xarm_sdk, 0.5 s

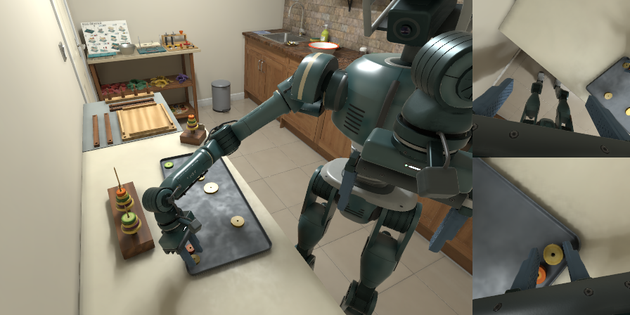R 511 -302 31, -13 36 -93, 94 33 0, 36. L 474 81 403, 0 0 -100, 0 -100 0, 110. Base. Camera 807 68 690, -65 -49 -57, -60 80 0
right.set_servo_cartesian([511.0, -302.3, 31.0, -179.7, -22.2, 109.1])
right.set_gripper_position(278)
left.set_servo_cartesian([474.2, 81.3, 403.4, 180.0, 0.0, 0.1])
left.set_gripper_position(850)
base.move(0.0, 0.0, 0.0)

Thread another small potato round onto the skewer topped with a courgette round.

right.set_servo_cartesian([511.3, -302.2, 21.0, -179.7, -22.0, 109.0])
right.set_gripper_position(217)
left.set_servo_cartesian([474.3, 81.4, 403.3, 180.0, 0.0, 0.1])
